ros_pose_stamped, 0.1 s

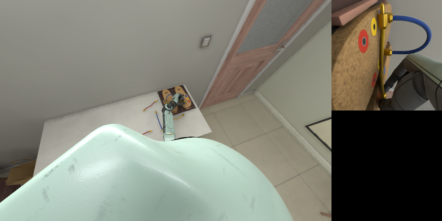R 627 326 865, 69 -46 -56, 62 78 12, 6, tips 17 37 148, 22 72 150, 8 52 89, -14 48 80. Base. Head 43 60. Camera 78 45 1721, 37 34 -87, 68 -74 0
pose: {position: {x: 0.6273, y: 0.3257, z: 0.8645}, orientation: {x: 0.317, y: 0.825, z: -0.103, w: 0.456}}
gripper: {position: 0.0059}
thumb: {thumb_x: 0.0168, thumb_y: 0.0370, thumb_z: 0.1484}
index: {index_x: 0.0216, index_y: 0.0717, index_z: 0.1504}
middle: {middle_x: 0.0082, middle_y: 0.0522, middle_z: 0.0892}
ring: {ring_x: -0.0136, ring_y: 0.0481, ring_z: 0.0797}
base: {forward: 0.0000, left: 0.0000, turn_left: 0.000}
head: {pan: 0.742, tilt: 1.049}

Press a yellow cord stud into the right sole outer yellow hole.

pose: {position: {x: 0.6280, y: 0.3258, z: 0.8630}, orientation: {x: 0.317, y: 0.826, z: -0.103, w: 0.455}}
gripper: {position: 0.0000}
thumb: {thumb_x: 0.0188, thumb_y: 0.0415, thumb_z: 0.1484}
index: {index_x: 0.0216, index_y: 0.0668, index_z: 0.1504}
middle: {middle_x: 0.0082, middle_y: 0.0522, middle_z: 0.0893}
ring: {ring_x: -0.0136, ring_y: 0.0481, ring_z: 0.0795}
